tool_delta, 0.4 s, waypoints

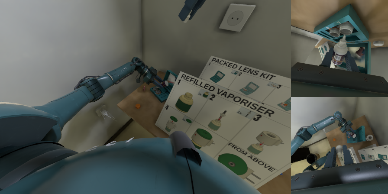R 111 52 338, -33 88 33, 77 5 64, 20. L 105 433 487, 79 56 -25, 31 -2 95, 35. Base. Head 17 49. Camera 506, 0 75 66, 100 0 0

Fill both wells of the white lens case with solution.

R500500500500500500497 L500500500500500500492 B500500500 E500500
